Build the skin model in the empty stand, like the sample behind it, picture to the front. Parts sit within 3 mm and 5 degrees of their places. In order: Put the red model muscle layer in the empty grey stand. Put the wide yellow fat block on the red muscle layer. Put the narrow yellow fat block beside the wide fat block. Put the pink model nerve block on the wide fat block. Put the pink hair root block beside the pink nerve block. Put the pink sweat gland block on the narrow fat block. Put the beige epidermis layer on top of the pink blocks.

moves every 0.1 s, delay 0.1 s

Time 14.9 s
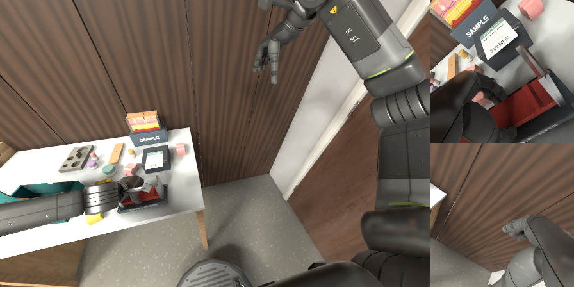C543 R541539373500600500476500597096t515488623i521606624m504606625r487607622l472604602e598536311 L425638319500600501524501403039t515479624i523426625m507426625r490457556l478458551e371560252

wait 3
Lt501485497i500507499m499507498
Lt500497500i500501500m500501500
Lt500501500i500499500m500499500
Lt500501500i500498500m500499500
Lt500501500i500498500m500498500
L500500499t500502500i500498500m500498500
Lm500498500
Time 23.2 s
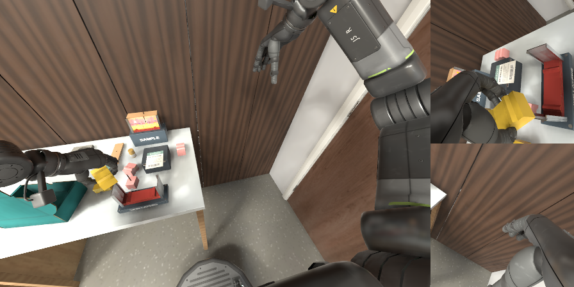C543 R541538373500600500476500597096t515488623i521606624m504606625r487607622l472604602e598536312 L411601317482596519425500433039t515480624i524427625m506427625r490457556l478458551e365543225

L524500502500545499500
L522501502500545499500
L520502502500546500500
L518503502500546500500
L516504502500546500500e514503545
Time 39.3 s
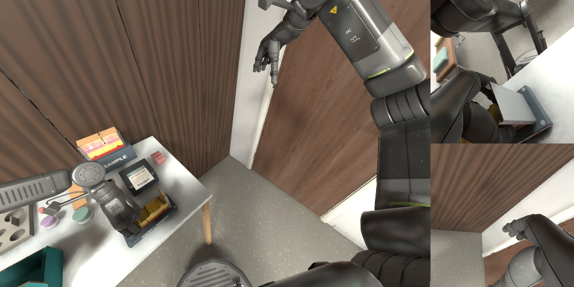C543 R541539373500600500476500597096t515488623i521606624m504606625r487607622l472604602e598536312 L430633291500599514430490571038t513478624i523425625m506425625r490457556l478458551e370555250

Lt502481495i499510498m500510497
Lt500499500i500500501m500501500
Lt500501500i500499500m500499500
Lt500501500i500498500m500498500
Lt500501500m500498500
Lt500502500i500498500m500497500
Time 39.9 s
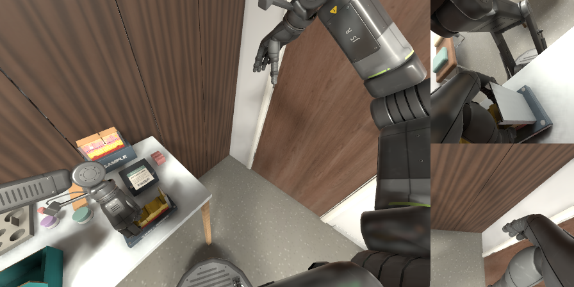C543 R541539373500600500476500597096t515488623i521606624m504606625r487607622l472604602e598536311 L430633291500599514430490571044t514481624i523423625m506422625r490457556l478458551e370555250

L501496499t500509500i500494500m500494500r500501502l500501501
L501489499t501508500i500493500r500504503l500502505
L500477499i500496500m500498500r500501505l500501504
Re500501500 L500464499i501500500r500501503l501502504e498484494
L498455500500498500500t501504500i500497500m500496500r500499505l501501504
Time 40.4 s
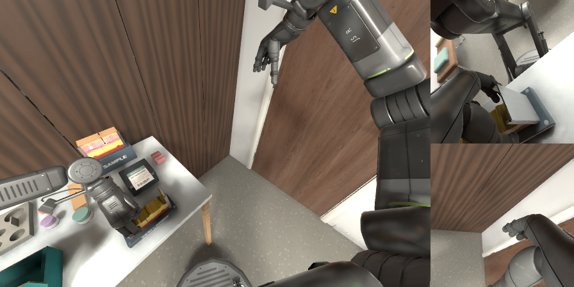C543 R541539373500600500476500597096t515488623i521606624m504606625r487607622l472604602e598536311 L430625291500599514430490571057t514489624i524417625m506417625r490459560l478460555e370552248

L495453503500496500500t501505500i500496500m500495500l501501504
L485464511500488499500r500499503
L471483521500476497500t500502500r500500502
L460500529500467496500l500500501e494502479
L455508533501463496500
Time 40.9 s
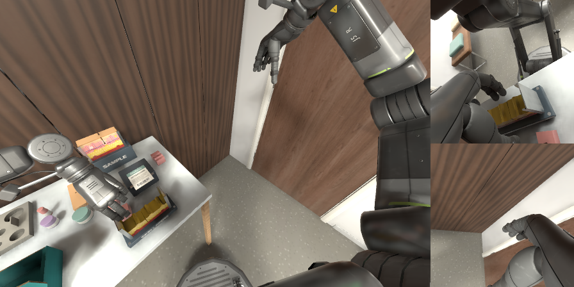C543 R541538373500600500476500597096t515488623i521606624m504606625r487607622l472604602e598536312 L422611297500599514415492553066t515494624i524413625m506413625r490459565l479461559e367548243

L455510534502463496500r500501501
L456510533502462496500
L458510531502464497500
L462509528503467498500
L470507522503474499500
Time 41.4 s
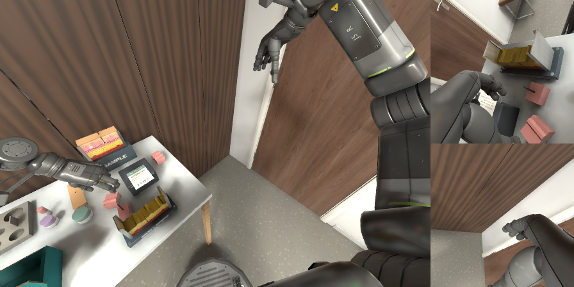C543 R541538373500600500476500597096t515488623i521606624m504606625r487607622l472604602e598536312 L398617315497599515401499486066t515494624i524413625m506413625r490460566l479461560e365552234

L480504516503482500500e499498498
L490502508502490500500e500497499
L497499503e500498499
Le500501500
L501499499
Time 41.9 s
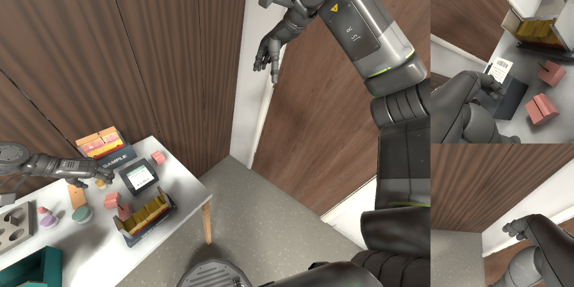C543 R541538373500600500476500597096t515488623i521606624m504606625r487607622l472604602e598536311 L392618320494598517405500469066t515494624i524413625m506413625r490460566l479461560e365552234

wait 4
L501498499
hold
hold
hold
L504506495498500499500t500499500m500501500
L507514491496500499500t500489500i500505500m500505499r500500499l500500499
L510527487494500498500t500497500i500502500m500502500r499500500l501500500
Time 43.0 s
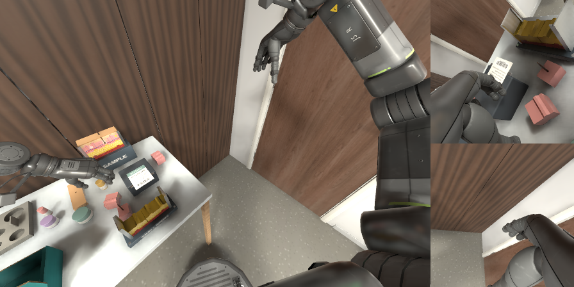C543 R541538373500600500476500597096t515488623i521606624m504606625r487607622l472604602e598536312 L393620319495599515405500469065t515493624i524413625m506413625r490460566l479461560e365552234

L511534486494500498500t500493500i500504500m500504500
L509537488496500498500t500501500i500501500m500501500r500500501
L505533493498500499500t500498500i500503500m500502500
L502524497t500494500i500507500m500507500
L501516499t500490500i500512500m500512500
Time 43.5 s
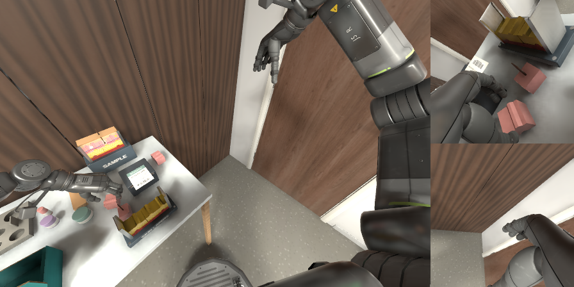C543 R541538373500600500476500597096t515488623i521606624m504606625r487607622l472604602e598536311 L397637314498600508405500469054t515487624i524418625m506418625r490460566l479461560e366558236

L500507499t500491499i500504499m500504499r500500499l500500499
Lt500501500i500501500m500501500r499500500l499500500
Lt501490498i499506499m500505499r500500499l500500499
Lt502477495i499515498m500514497r500500497l500499498
Lt504463488i498520495m500519494l501499497
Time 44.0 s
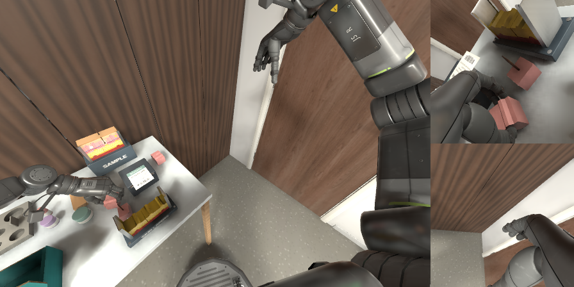C543 R541538373500600500476500597096t515488623i521606624m504606625r487607622l472604602e598536311 L397640314498600508405500469040t515481624i524426625m506425625r490460565l479461559e366559237

L501499500r500500497
Lt503463487i498519495m499518494r500500497l501499498
L501495499t503466489i498518496m499517495l501500498e500495501
L500489499t503469490i498516496m499515495r500500497l500500498
L502476499500501500500t503473492i499514497m499514496l500500498
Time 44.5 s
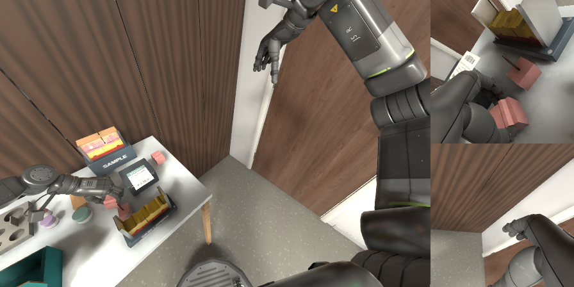C543 R541538373500600500476500597096t515488623i521606624m504606625r487607622l472604602e598536311 L397639314498600508405500469038t515480624i524427625m507427625r490460561l479460555e366558237

L505464498500503500500t502477494i499512497m499511496r500499497l500500498
L511453496500508500500t502481495i499511498m500510497l500499498
L518451494500514500500t501483496i499509498m500509497r500499498l500499498
L527452492500521500500t501483497m500508498e501484507
L536458489500527500500t501481496i499510498m499509497r499499499l500499499e504485514
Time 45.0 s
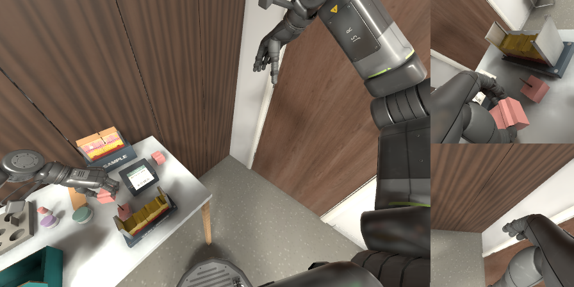C543 R541538373500600500476500597096t515488623i521606624m504606625r487607622l472604602e598536312 L401622313499600508402500479039t515480624i524427625m506427625r490459557l478459552e365553235

L543466487500532501500t502477495i499511498m499510497e507486523
L549476484500537500500t502475494m500511497r500499499e510489531
L553485485499539500500t502474494i499512498r500498499
L555491488499537500500
L555495494500533500500t502476494m499512496
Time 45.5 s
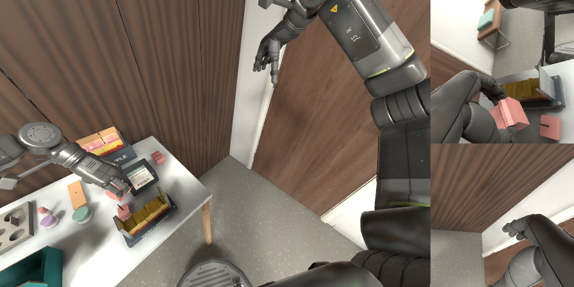C543 R541538373500600500476500597096t515488623i521606624m504606625r487607622l472604602e598536312 L425607306503600508409500541039t515480624i524427625m507426625r490457556l478458551e371546251

L552498500500526499500t502477494e525495545
L543500503500518499500t502479495i499512498m499511497
L530500504500511500500i499511498
L517500503500506500500t501480495m500510497
hold
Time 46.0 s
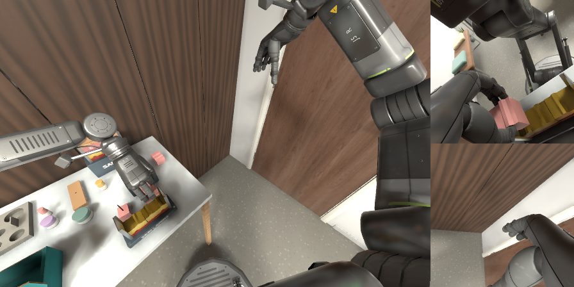C543 R541539373500600500476500597096t515488623i521606624m504606625r487607622l472604602e598536311 L445607307506600506429500570039t515480624i524427626m506426625r490457556l478458551e380545266

Lt501481496i499510498
hold
hold
Lt501480495
hold
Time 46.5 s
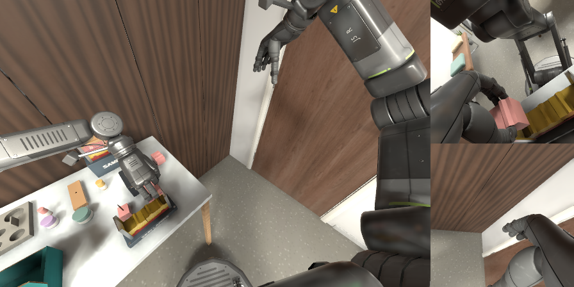C543 R541539373500600500476500597096t515488623i521606624m504606625r487607622l472604602e598536311 L447607307506600506430500571039t515480624i524427626m506426625r490457556l478458551e381546268

hold
L499499499
Lt502478495i499511498m499511497
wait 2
L500503499
L500508499
L500511499500499499500
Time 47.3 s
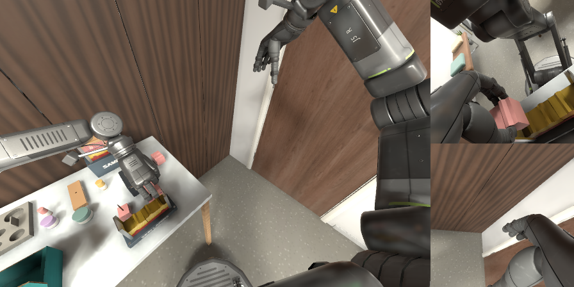C543 R541539373500600500476500597096t515488623i521606624m504606625r487607622l472604602e598536311 L447608307506600506430500571039t515480624i524427626m506427625r490457556l478458551e381546268

L500512499
L500513499
L500516498e501505502
L500519498
L500520499
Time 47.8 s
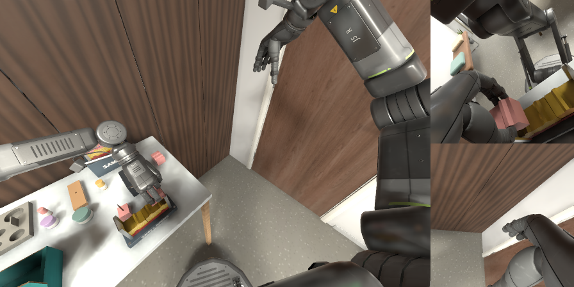C543 R541538373500600500476500597096t515488623i521606624m504606625r487607622l472604602e598536311 L447615307507600506429501571039t515480624i524427626m506427625r490457556l478458551e381550268

L500517500
L501513500
L501509500
L500507499
hold
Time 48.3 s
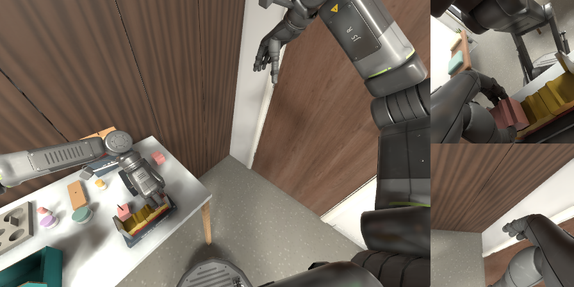C543 R541538373500600500476500597096t515488623i521606624m504606625r487607622l472604602e598536311 L447623308507600506429501571039t515480624i524427626m506427625r490457556l478458551e382554269

hold
Lt501484497i499508498m500508498
Lt500495499i500503499m500503499
Lt500501500i500499500m500499500
Lt500501500i500499500m500499500
Lt500501500i500498500m500498500
Lt500502500i500498500m500498500
Lt500502500i500497500m500497500
Lm500499500
L500498499t500502500i500497500m500498500r500501502l500500503
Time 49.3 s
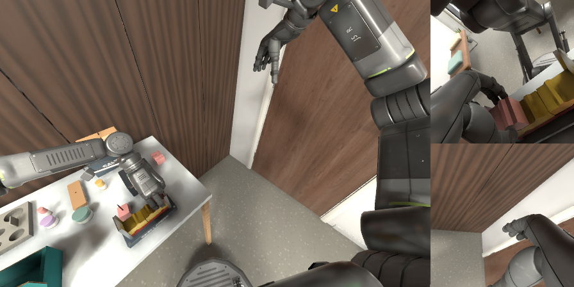C543 R541538373500600500476500597096t515488623i521606624m504606625r487607622l472604602e598536311 L447623308507600506429501571047t515484624i524422625m506422625r490457556l478458551e382554269

L500491499t500505500i500495500m500495500r500502506l501502505
L500482499500499500500r500502504l500501503e498489497
L498470498500493501500t500503500r500502506l501502504e493483490
L497463496500484501500r500501505l501501504e488481483
L496469495500472501500l501501503e483483473
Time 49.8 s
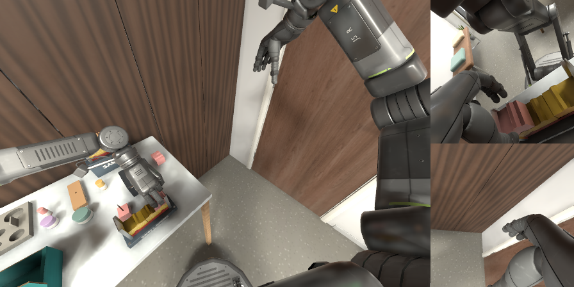C543 R541538373500600500476500597096t515488623i521606624m504606625r487607622l472604602e598536311 L447613307505600507422500563056t515489624i524418625m506418625r490460564l479461558e379548265

L493482494500463502500r500500502l500500502e479488465
L490493493499458502500r500500501e480492463
L488498494499457502500e481493461
L485500495499456502500e483493460
L481501495499457501500e487495462
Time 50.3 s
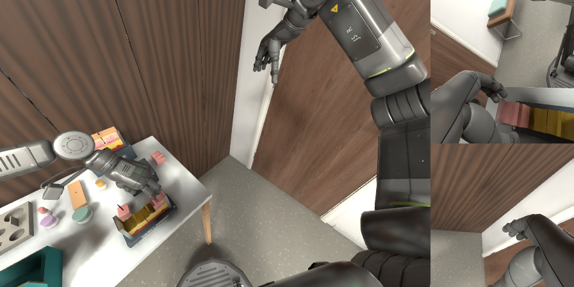C543 R541538373500600500476500597096t515488623i521606624m504606625r487607622l472604602e598536311 L441609305496600506400496498056t515489624i524418625m506418625r490460566l478461559e370543248

L475502495499457501500
L470503496498457501500
L467505497498457501500
L466505498498458501500
L467506498498457501500
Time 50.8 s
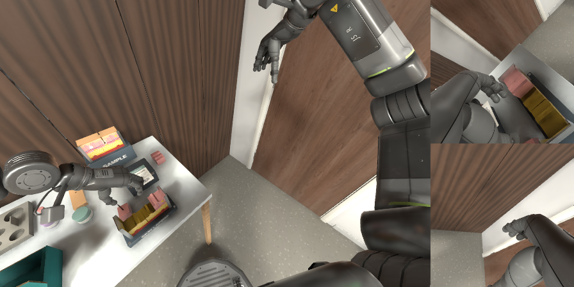C543 R541538373500600500476500597096t515488623i521606624m504606625r487607622l472604602e598536312 L426611304493600499428494431056t515489624i524418625m506418625r490460566l478461559e365544229

L468506499497456500500
L472506500497457500500
L474507501498457500500
L477507501498456500500
L479507502498456499500
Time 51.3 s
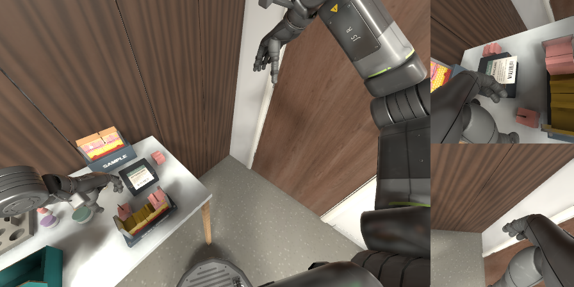C543 R541538373500600500476500597096t515488623i521606624m504606625r487607622l472604602e598536312 L412615303498600491495490401056t515489624i524418625m506418625r490460566l478461559e364548222

L481507502498456499500
L482507502499459499500
L486505501499466499500
L490503501499475499500
L496501500500487500500
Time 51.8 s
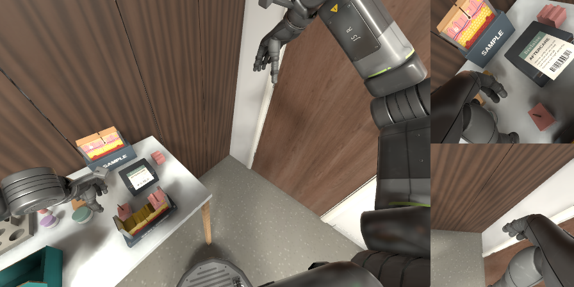C543 R541538373500600500476500597096t515488623i521606624m504606625r487607622l472604602e598536312 L404618304507599489555487417056t515489624i524418625m506418625r490460566l478461559e365548229

hold
hold
hold
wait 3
L501499500
hold
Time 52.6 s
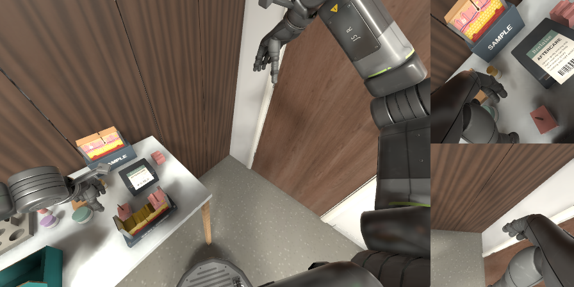C543 R541538373500600500476500597096t515488623i521606624m504606625r487607622l472604602e598536312 L404618304507599490558488419056t515489624i524418625m506418625r490460566l478461559e365548230

L501499499
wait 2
L507500499t500497500i500501500m500501500e502495507
L515502500t501489499i499505500m500505499r500500499l501500499
L522508500t500497500i500501500m500502500r500500501l501500500
L524515500t501489499i499506499m500506499r500500499l500500499
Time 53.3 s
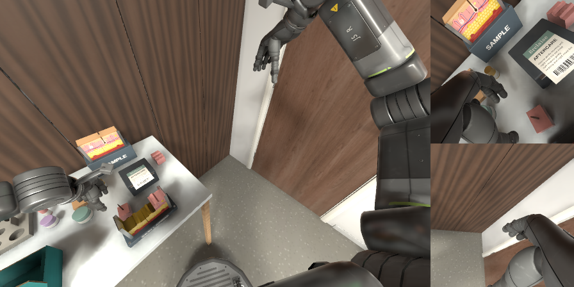C543 R541538373500600500476500597096t515488623i521606624m504606625r487607622l472604602e598536312 L407618304507599490558488419051t515485624i524419625m506419625r490460566l479461559e366546233

L517521500t500504500i500499500m500499500r500500501l500500501
L507524500i500499500
L501525499
L500525499
L499523499
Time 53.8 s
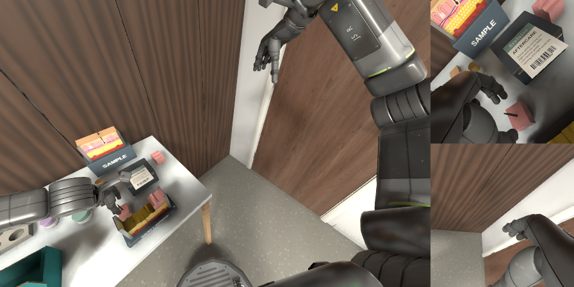C543 R541538373500600500476500597096t515488623i521606624m504606625r487607622l472604602e598536311 L413630304507599490558488419050t515485624i523420625m506420625r490460566l479461560e367551242

L500521499t500497500i500503500m500502500e502507507
L500517499t500491500i500508500m500508500e502503507
L501512499t500496500i500505500m500505500e502505505
L500507499t500490499i500504499m500504499r500500499l500500499e501505502
Lt502477495i499509498m500508498r500500497l500500497e500500501
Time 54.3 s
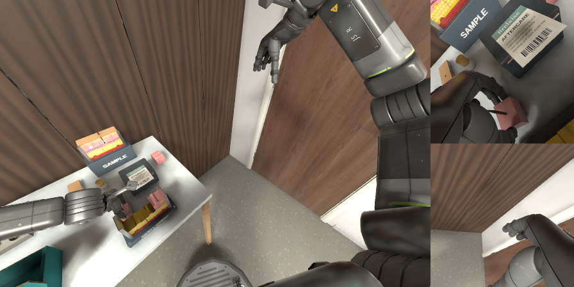C543 R541538373500600500476500597096t515488623i521606624m504606625r487607622l472604602e598536311 L413639304507599490558488419042t515482624i524425625m506425625r490460566l479461560e368554245

Lt503464488i499516496m500514495l501500497
Lt503464487i498516496m500515495r500500497
Lt503463487i498519496m499518495r500500497l501499497
Lt503464488
Lr500500497l500500498
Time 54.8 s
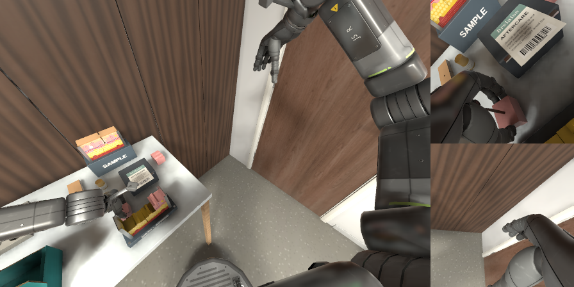C543 R541538373500600500476500597096t515488623i521606624m504606625r487607622l472604602e598536312 L413640304507599490558488419038t515479624i523425625m506425625r490460562l479460556e368553245

L500496499t504464487r500500497l500500498
L500488499
L501476500500506500500r500499497l500499498
L503465501500516500500
L505463502500528500500
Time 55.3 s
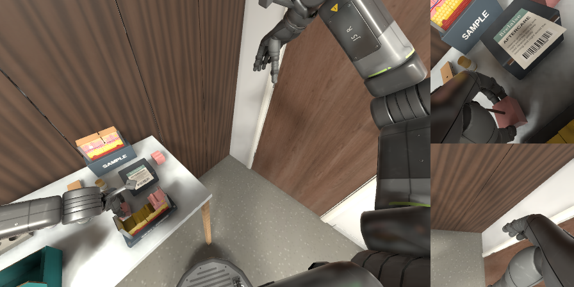C543 R541538373500600500476500597096t515488623i521606624m504606625r487607622l472604602e598536311 L414634304506599490553488416038t515479624i523425625m506426625r490459558l479459553e367550241

L507469503500536500500r499499499l500499499
L507476504500541500500
L507481504500542500500
L508483504500543500500r500498499
L510484504500543500500
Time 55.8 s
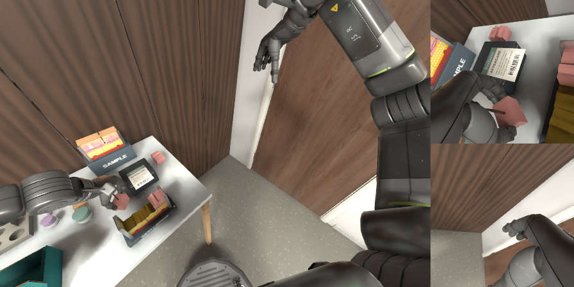C543 R541538373500600500476500597096t515488623i521606624m504606625r487607622l472604602e598536312 L417621307499599488492487401038t515479624i523425625m506426625r490458556l478458551e365546231

L515482503500543499500
L522479500500542499500
L528477497501542500500
L533480493501540500500
L531484491500540500500
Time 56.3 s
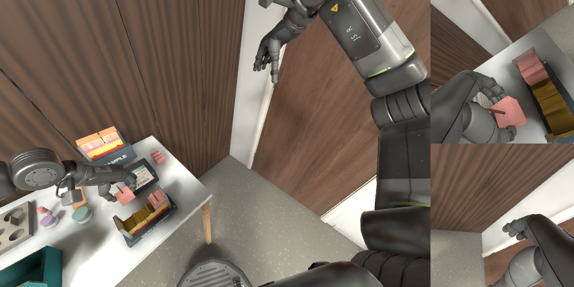C543 R541538373500600500476500597096t515488623i521606624m504606625r487607622l472604602e598536312 L426611307491599492428488432038t515479624i523425625m506426625r490457556l478458551e367543237

L524490491499541500500
L516493492500542500500e507500523
L512496493500543499500e509499525
L510496493500543499500
L509497494500543500500
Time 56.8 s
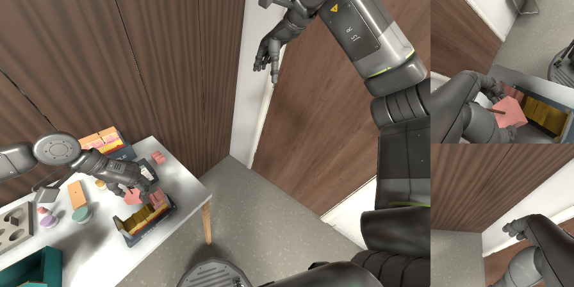C543 R541538373500600500476500597096t515488623i521606624m504606625r487607622l472604602e598536311 L436607304488599499401488489038t515479624i523425625m506426625r490457556l478458551e370543247

L508498494500542500500
L507498494500543500500e516500530
L506498494500538500500e515497525
L505498496500530500500
L503500496500518500500
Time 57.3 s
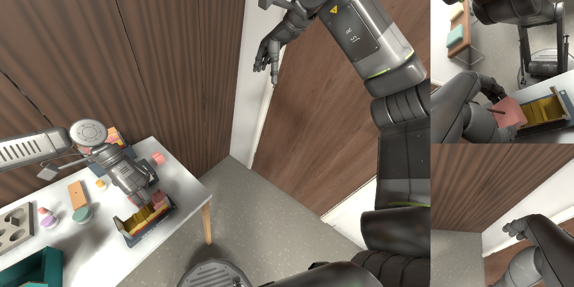C543 R541538373500600500476500597096t515488623i521606624m504606625r487607622l472604602e598536311 L440606302491599507422488562038t515479624i523425625m506426625r490457556l478458551e377543262

L501498498500508500500
L499499498500502500500
hold
hold
hold
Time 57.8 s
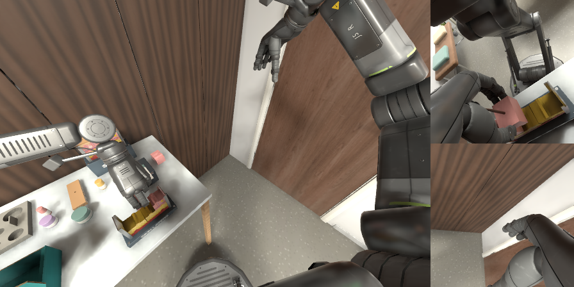C543 R541537372500600500476500597096t515488623i521606624m504606625r487607622l472604602e598536311 L441606301492599508430489570038t515479624i523425625m506426625r490457556l478458551e378543263

hold
hold
L499500499
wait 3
L500503498
L500508498500501499500
L499513498
